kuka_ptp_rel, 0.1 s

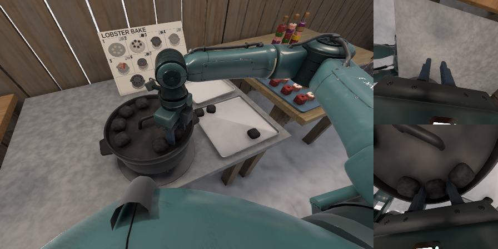R joints 89 28 -91 110 89 -90 36, 390 -61 157, 0 -1 -100, 73 -68 0, 51. L joints 114 75 -111 107 -84 90 -49, 413 388 208, 1 0 -100, 98 18 1, 24. Torso joints 321. Base. Camera 105 -19 526, 64 -16 -75, -25 -97 0

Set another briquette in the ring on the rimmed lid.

R: PTP_REL {A1 0.89, A2 -0.02, A3 0.87, A4 0.05, A5 1.17, A6 -0.93, A7 0.06}
R: GRIP(57.8)
